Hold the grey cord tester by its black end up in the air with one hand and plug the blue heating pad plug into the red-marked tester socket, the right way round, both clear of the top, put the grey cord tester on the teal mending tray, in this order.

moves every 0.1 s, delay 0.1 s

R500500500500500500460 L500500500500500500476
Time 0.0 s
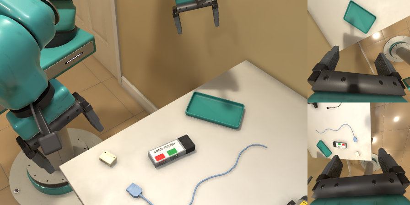C546 R466612332536593495427525437094 L533627447524593473403525502094

R501502500500500500460 L497502496500501500500
R502506501500499501464 L491506489501504501500
R505512502500499502500 L483511480501507502500
R507517503500498503500 L475516470502510503500
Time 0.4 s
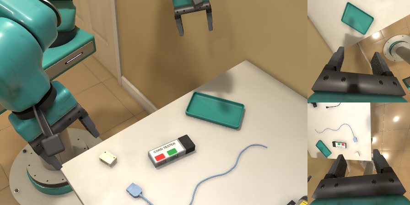C546 R466614332535593496427525436066 L531628444522594473403524506070

R508520503501498504500 L471519465502512503500
R508521503501498504500 L470521463502513503500
R509521503500498504500 L470521462502513504500
R508521503500498504500 L470520463502513504500
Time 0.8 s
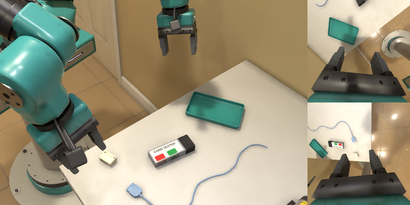C546 R470623333530595498428521434052 L518637428513595473405520524070

R508521503501498504500 L469520463502513504500
R508521503501498504500 L469520463502513504500
R508521503500497504500 L470520463502513503500
R509521504500497504500 L470520463501513503500
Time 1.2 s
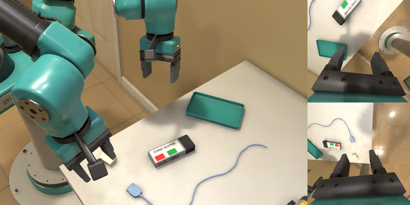C546 R474632335524597499429517432052 L505646412502597475411513543070

R509520504500498504500 L469520464501513504500
R508521503501498504500 L470520464502513504500
R507521503501498504500 L470519464502512503500
R508522503500498504500 L469520463502513503500
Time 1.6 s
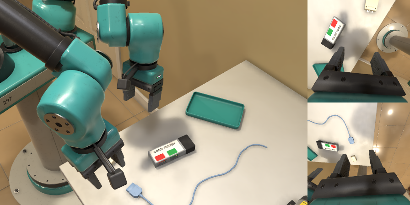C546 R477641336518598501430513429052 L491654396493597478420507560070

R509521503500498504500 L470520464502513504500
R508521502500498504500 L470520463502513504500
R506516502500498503500 L475516470501510503500
R505512502501499502500 L482512478501508502500
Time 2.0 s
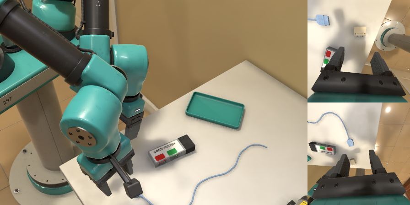C546 R481650337512599501432509427052 L478663380484597483433502574070

R503507502 L491507488
R501503500500500501500 L496503496500501501500
R500500500
hold
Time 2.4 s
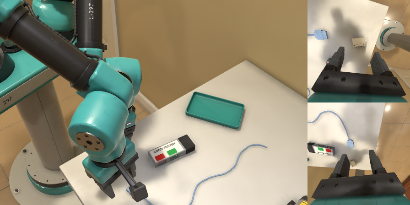C546 R482653338510599502432508427052 L475666376481597485437500577070

hold
L507500502501501499500
L518501504501502498500
L531503510502504497500
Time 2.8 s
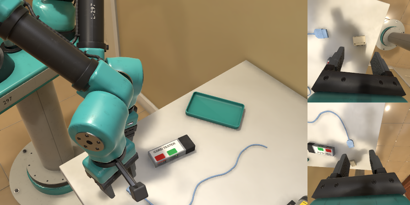C546 R482653338510599502432508427052 L477666376482597486438500578070

L541506516503505495500
L548506518504505494500
L549505516504505494500
L552503510503505494500
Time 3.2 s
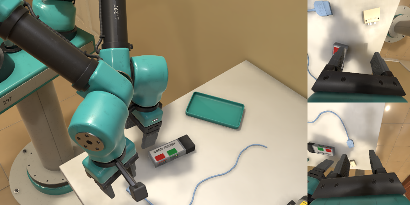C546 R482653338510599502432508427052 L495668383488599491443500582070

L552500503503505495500
L549502498504505495500
L543509494504505494500
L531514495503505495500
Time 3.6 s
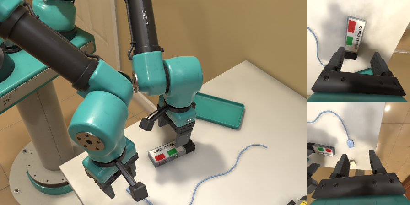C546 R482653338510599502432508427052 L517669384495600497450500587070

L518513498502503496500
L508509499501502497500
L503504499
hold
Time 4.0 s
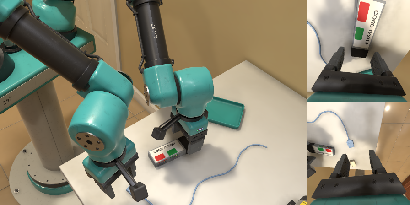C546 R482653338510599502432508427052 L524674383500600500454500589070

hold
L499501500
L499506501
L499512501
L499515501
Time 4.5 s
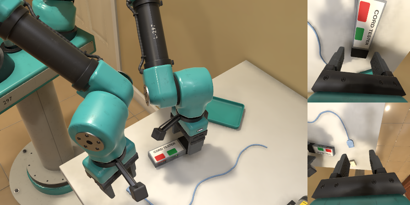C546 R482653338510599502432508427052 L524675383500600500454500589070

L500515501
L500512500
L500508500
hold
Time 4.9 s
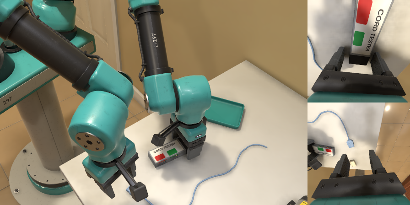C546 R482653338510599502432508427052 L524681383500600500454500589070

hold
L500500500500500500460
L500500500500500500460
L500500500500500500460
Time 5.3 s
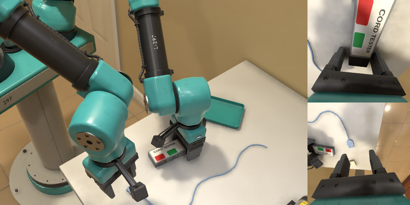C546 R482653338510599502432508427052 L524682383500600500454500589069

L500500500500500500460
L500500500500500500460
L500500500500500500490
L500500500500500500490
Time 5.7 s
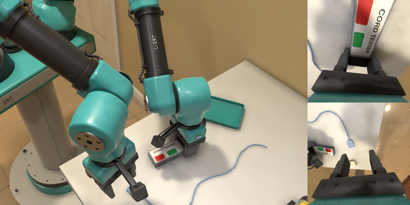C546 R482653338510599502432508427052 L524682383500600500454500589046

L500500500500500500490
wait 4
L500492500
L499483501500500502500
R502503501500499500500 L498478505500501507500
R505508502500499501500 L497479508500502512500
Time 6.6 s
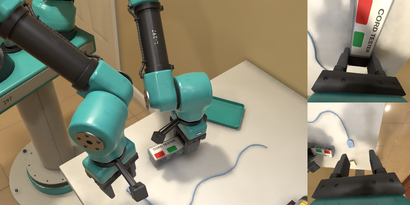C546 R482653338510599502432508427052 L523677384498600500454499589047

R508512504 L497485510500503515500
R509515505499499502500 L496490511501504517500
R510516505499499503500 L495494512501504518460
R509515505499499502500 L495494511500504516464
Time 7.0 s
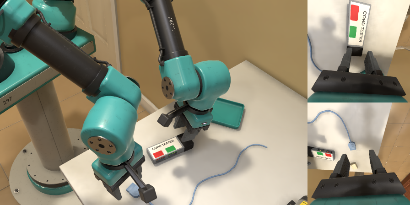C546 R485658340507600501433506426052 L522671388476597501460489591035

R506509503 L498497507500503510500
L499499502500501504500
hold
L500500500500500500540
